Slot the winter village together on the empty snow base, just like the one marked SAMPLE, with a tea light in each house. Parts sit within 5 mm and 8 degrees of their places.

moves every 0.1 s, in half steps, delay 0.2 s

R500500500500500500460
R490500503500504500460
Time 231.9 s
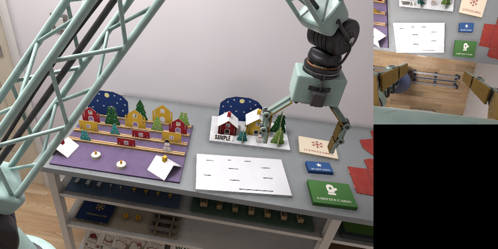C535 R589645437500600500598500483176e506492389

R470502507500510500460
R443506518500518500460
R418508524500524500460
R402510529500530500460
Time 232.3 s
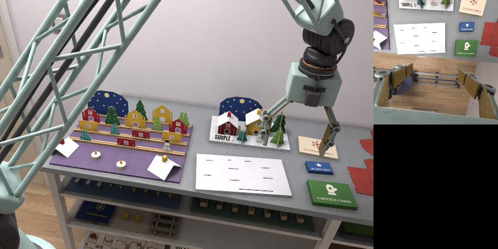C535 R585646438500600500597500477143e505491389

R395510530500532500460
R392510529500534503460
R393510531500534503461
R395510530500532503500
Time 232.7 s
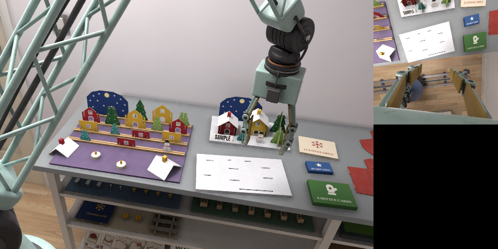C535 R564648444501600500590499456089e494486392

R393510531501532504500
R392510529501534504500
R392512529501534504500
R391512532501532504500
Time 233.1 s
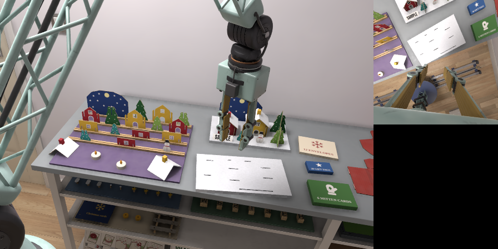C535 R542650451502600500576498435058e482481396

R391512532501534504500
R393510531501534504500
R393510531501534504500
R393510531502532506500
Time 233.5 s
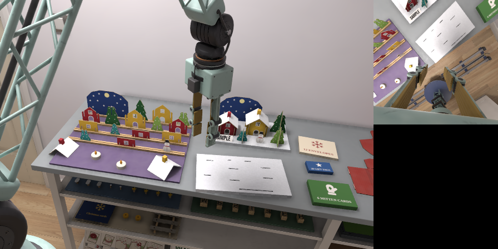C535 R516653458502600499555498416058e467477401

R391512532502532506500
R393512531501534504500
R393512531501534504500
R391512532502534503500
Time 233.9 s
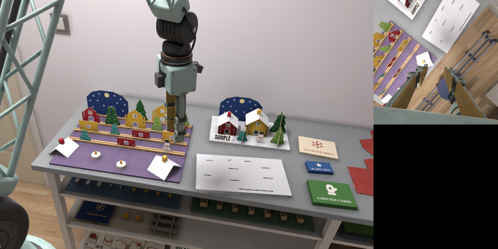C535 R496655464502600499536499407058e459476404

R390510531502532503500
R391510532502532506500
R395512530502532506500
R403512528502530506500
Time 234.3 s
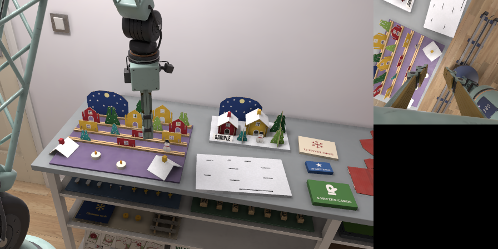C535 R473657470503600499511499401058e447475409

R414508525501526504500
R436506521501520504500
R456506515502514506500
R479504509
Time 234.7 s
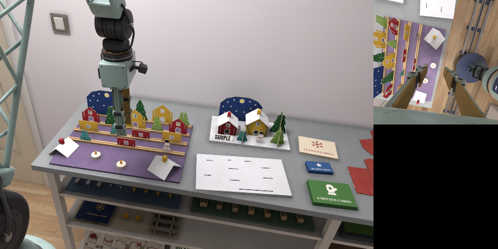C535 R454659476502600499490499401058e437475414

R492500503501502504500
hold
hold
hold
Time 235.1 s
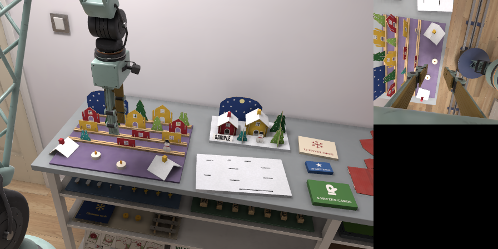C535 R449660477501600500485500401058e434476415

hold
R500502500
R500510500e500510500
R500524500e500524500
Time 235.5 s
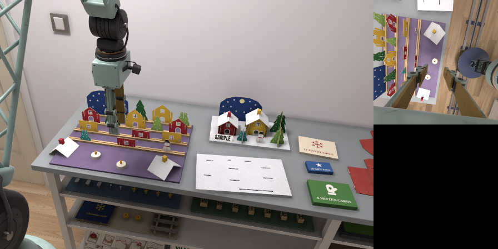C535 R449660477500600500485500401058e434476415

R500540500e501538502
R500552500e502546506
R500554500e502548506
R500548500e500546503
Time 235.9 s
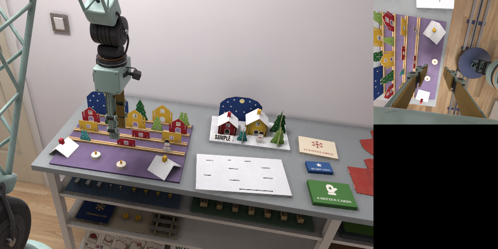C535 R449666477500600500485500401058e435481416

R500540500e500542497
R500540500e500542497
R500544500e500542500
R500542500e500542500
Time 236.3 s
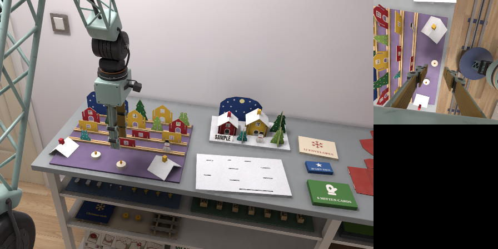C535 R449676477500600500485500401058e435490417

R500538500e499540496
R500528500e496536488
R500516500e497522490
hold
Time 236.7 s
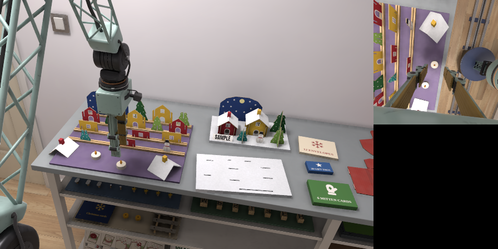C535 R449685477500600500485500401058e435499417

hold
hold
hold
R500518503
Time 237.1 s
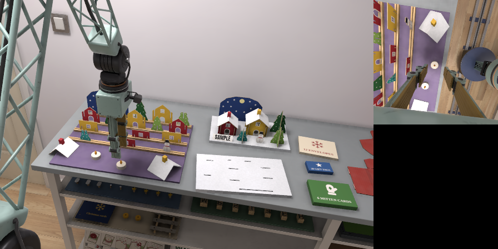C535 R449686477500600500485500401058e434502415

R499536506
R499542508
R499530506
hold
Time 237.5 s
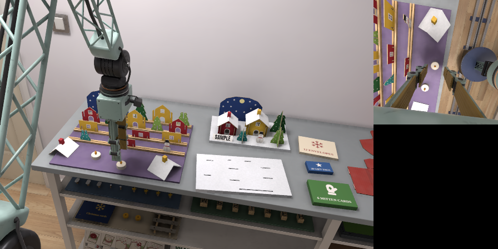C535 R449691478500600499485499401058e435504418

R500504500
hold
hold
hold
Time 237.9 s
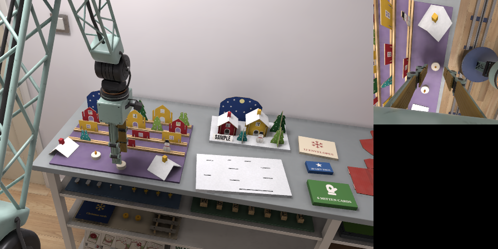C535 R449694478500600500485500401058e436506422

hold
hold
R500516500
R503532500
R503542500
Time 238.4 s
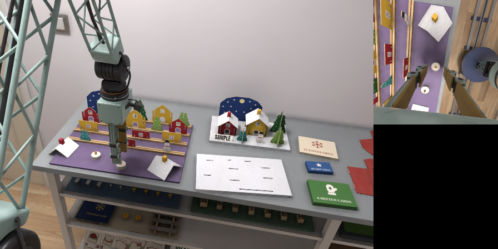C535 R449694478500600500485500401058e436506422

R499542498
R497536500
R500528500
R502514499
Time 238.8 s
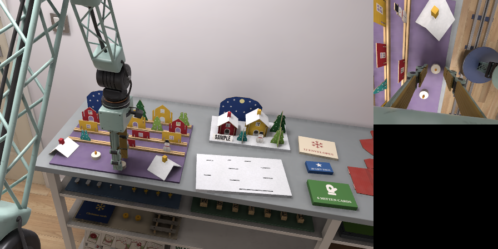C535 R449702478500600499485499401058e438511428

hold
hold
R500500500500500500460
R500500500500500500460
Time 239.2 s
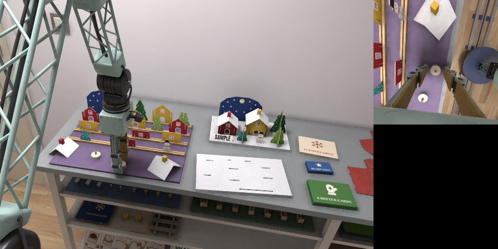C535 R450705478500600500485500401058e438513431

R500500500500500500460
R500500500500500500460
R500500500500500500490
R500500500500500500490
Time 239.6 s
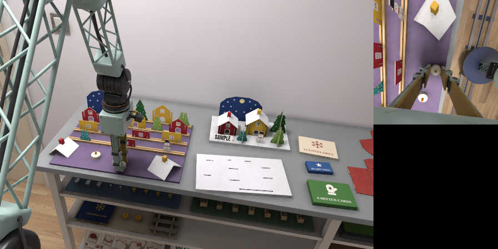C535 R450705478500600500485500401035e438513431

R500500500500500500490
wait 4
R500482500
R503460500
R512436499
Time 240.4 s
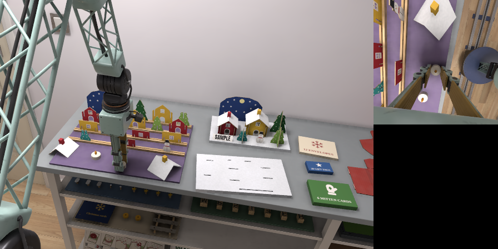C535 R450705478500600500485500401034e438513431

R527424499
R553428497
R578444496
R596470495
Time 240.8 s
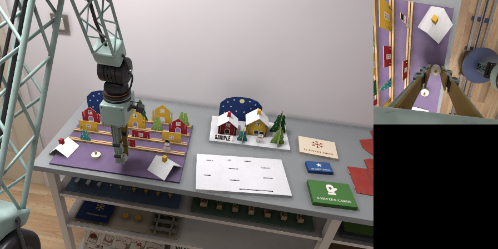C535 R452693478500600500485501401034e437506421

R605488496499500498500
R608500496
R609504495
R608504493
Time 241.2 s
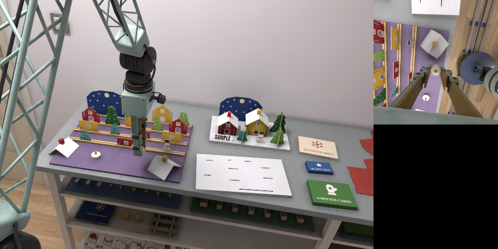C535 R471685477498600500485500401034e447504414

R609506495
R608506493
R608504493
R609504495
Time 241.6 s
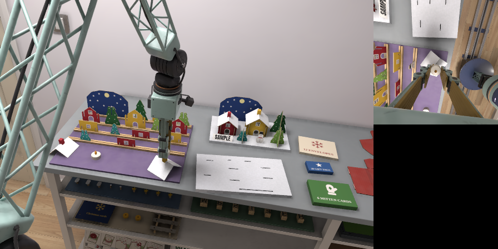C535 R496685476498600500485500401034e463508414

R609504495
R611506494
R608506493
R608506493
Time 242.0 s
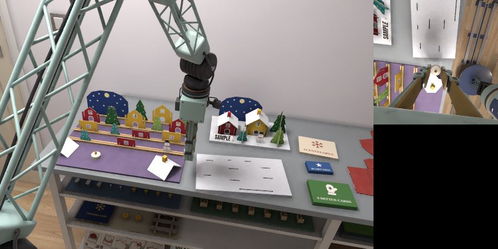C535 R516686475498600500485500401034e472511413

R608506493
R606508495
R599514495
R578532496
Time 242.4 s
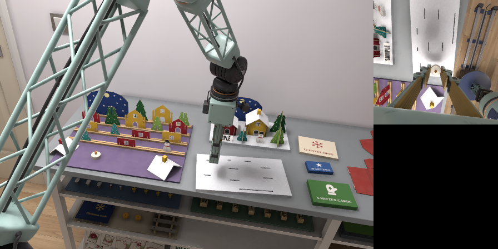C535 R538687474498600500485500401034e485517413

R550548497
R524546499
R509534498
R502516499
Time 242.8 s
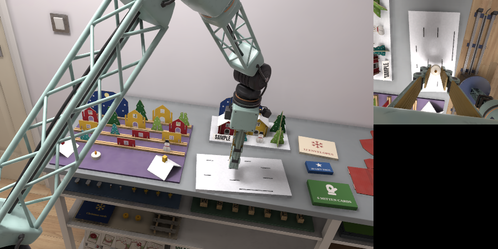C535 R554692473498600500485499401034e496525414

R500508500
hold
hold
hold
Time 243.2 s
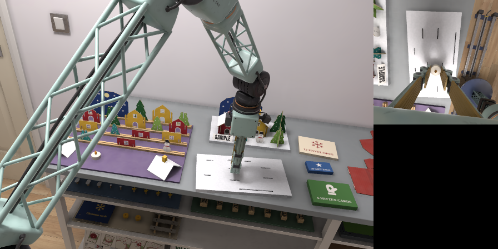C535 R555697473500600500485500401034e497527416

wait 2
R501504502
R502510506
R501514504
R501516502
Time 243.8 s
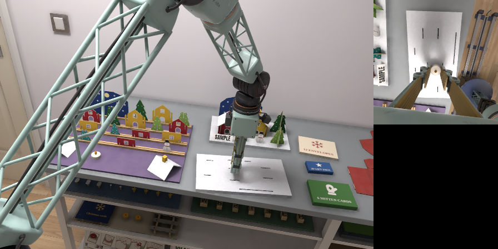C535 R556697473500600500485500401034e497527416

R500516500
R500516500
R500516500
R500516500
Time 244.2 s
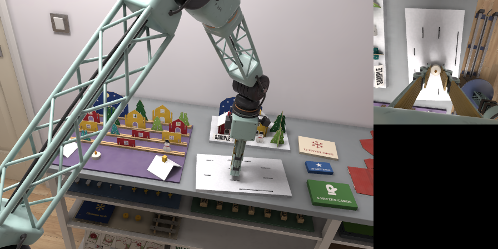C535 R556701474500600500485500401034e498529418

R500514500
R500510500
hold
hold
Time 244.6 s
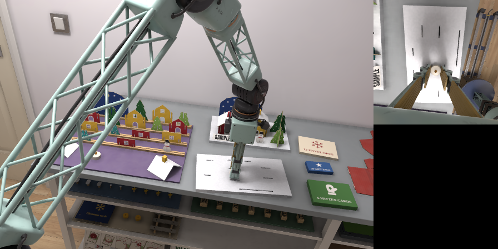C535 R556704474500600500485500401034e500531419

R500502500500500500518
hold
hold
hold
hold
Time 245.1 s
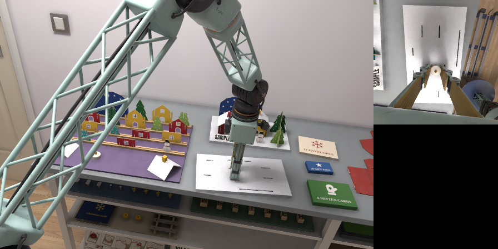C535 R556704474500600500485500401041e500531419

hold
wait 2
R499482498
R497460500
R487434502
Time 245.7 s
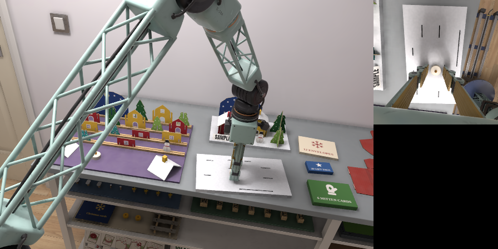C535 R556704474500600500485500401052e500531419

R472424503500500500506
R444430505
R420446510
R401472515
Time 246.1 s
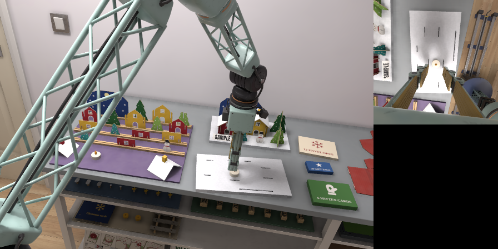C535 R552690474501600501485501401052e494524415

R395490514
R394504515
R394506512
R394504512
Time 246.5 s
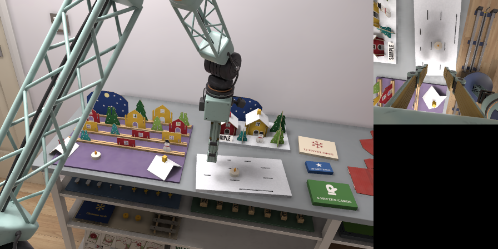C535 R531685477502600500485501401058e480515413

R391504512
R392504514
R392504514
R394506515
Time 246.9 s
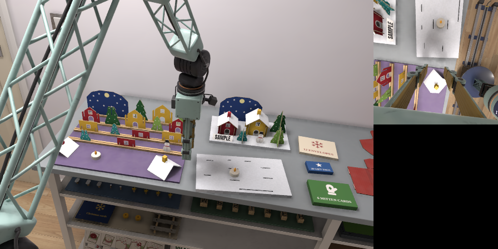C535 R508686479502600500485500401058e468511415

R392504514
R394504513
R392504514
R392506514
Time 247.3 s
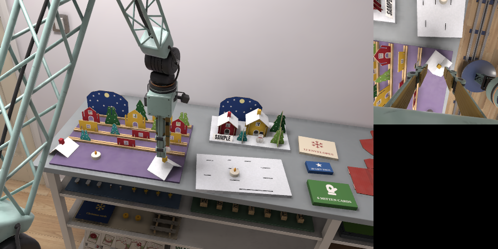C535 R486687482502600500485500401058e456508418

R392506514
R392504514
R392504514
R392504514
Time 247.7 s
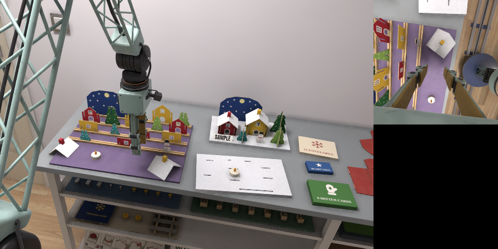C535 R463688485502600500485500401058e443506420

R394504512
R395504514
R398506514
R411512512
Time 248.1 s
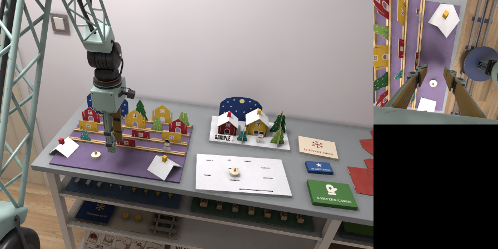C535 R441688488502600500485500401058e431506422

R432516509
R461522505
R484524502
R498518501
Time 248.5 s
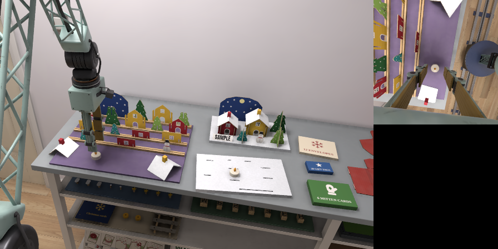C535 R424691490502600500485500401058e420507425

hold
hold
hold
hold
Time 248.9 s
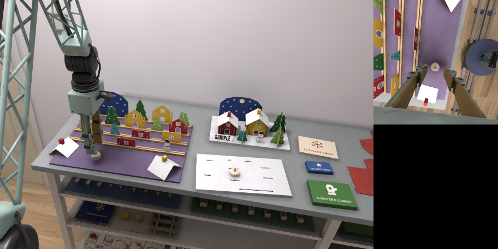C535 R423694490501600500485500401058e420509428

hold
hold
R498514501
R497530502
R497542502
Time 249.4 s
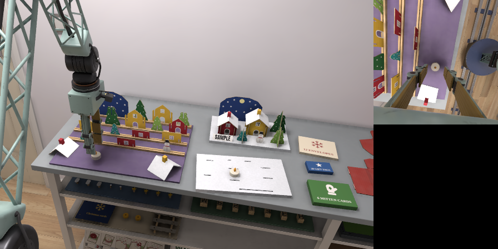C535 R423694490500600500485500401058e420509428

R500542500
R500538500
R500528500
R500514500
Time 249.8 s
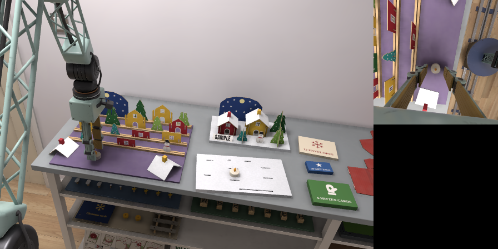C535 R423702490500600500485500401058e420513434

R500504500
hold
R500500500500500500460
R500500500500500500460
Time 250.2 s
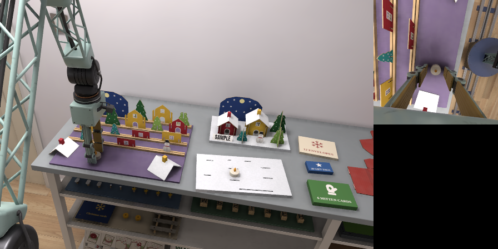C535 R423705490500600500485500401058e420515437

R500500500500500500460
R500500500500500500460
R500500500500500500460
R500500500500500500490
